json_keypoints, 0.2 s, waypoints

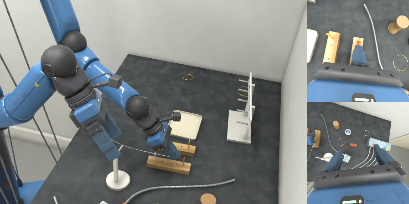R 538 -256 375, 57 -5 -82, 34 -90 29, 94. L 626 58 64, 60 6 -80, 9 -100 -1, 0. Base. Camera 797 -855 1006, -22 76 -61, 95 31 5
{"right": {"points": [469.6, -249.9, 473.0, 518.7, -204.7, 358.1, 557.0, -307.0, 390.9]}, "left": {"points": [554.4, 50.7, 159.6, 627.1, 47.8, 63.6, 625.3, 67.7, 63.8]}, "base": [0.0, 0.0, 0.000]}

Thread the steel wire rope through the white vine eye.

{"right": {"points": [469.9, -249.8, 472.9, 519.0, -204.7, 358.0, 557.2, -307.0, 390.8]}, "left": {"points": [554.4, 50.4, 159.3, 627.3, 47.5, 63.5, 625.5, 67.5, 63.6]}, "base": [-0.1, -0.1, 0.000]}
